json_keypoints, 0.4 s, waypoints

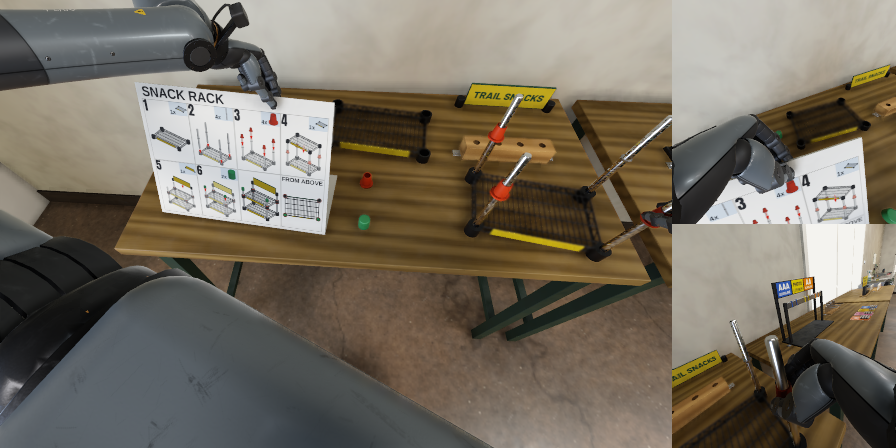R 674 -352 174, 54 52 -67, 75 -66 9, 17, tips 17 28 123, 25 60 125, 6 65 124, -14 43 56. L 518 396 261, 3 -44 -90, -91 -39 16, 0, tips 17 -39 123, 24 -55 125, 6 -53 125, -13 -41 58. Base. Camera 111 33 642, 47 25 -85, 47 -88 0
{"right": {"points": [610.1, -414.1, 254.3, 660.5, -339.6, 172.7, 688.4, -364.3, 176.0], "thumb": [17.0, 28.4, 123.0], "index": [24.7, 59.8, 124.6], "middle": [5.6, 64.8, 124.1], "ring": [-13.6, 43.1, 56.2]}, "left": {"points": [514.7, 448.0, 369.0, 509.0, 391.8, 262.6, 527.1, 399.6, 259.4], "thumb": [16.6, -38.7, 123.5], "index": [24.2, -55.1, 124.6], "middle": [5.6, -53.3, 124.6], "ring": [-13.4, -41.4, 58.2]}, "base": [0.0, 0.0, 0.000]}

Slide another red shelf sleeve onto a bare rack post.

{"right": {"points": [610.2, -414.1, 254.1, 666.2, -344.5, 173.2, 683.0, -359.4, 175.2], "thumb": [18.5, 36.4, 121.4], "index": [24.7, 55.5, 123.6], "middle": [5.6, 60.9, 123.3], "ring": [-13.4, 43.2, 56.2]}, "left": {"points": [522.7, 439.7, 370.1, 517.5, 383.6, 263.6, 535.8, 391.5, 260.5], "thumb": [18.2, -48.1, 119.6], "index": [23.4, -50.6, 122.6], "middle": [5.6, -47.7, 121.8], "ring": [-13.4, -42.4, 56.2]}}
